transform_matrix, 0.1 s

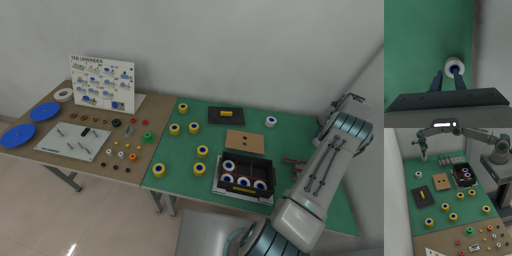R 650 -397 865, 1 0 -100, -6 -100 0, 27. Base. Camera 0 163 1570, 64 11 -76, 17 -99 0
matrix: 0.998 -0.056 0.005 0.650 -0.056 -0.998 0.003 -0.397 0.005 -0.003 -1.000 0.865; gripper: 0.027
base: 0.000 0.000 0.000

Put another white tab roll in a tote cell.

matrix: 0.998 -0.063 0.005 0.650 -0.063 -0.998 0.003 -0.398 0.005 -0.004 -1.000 0.856
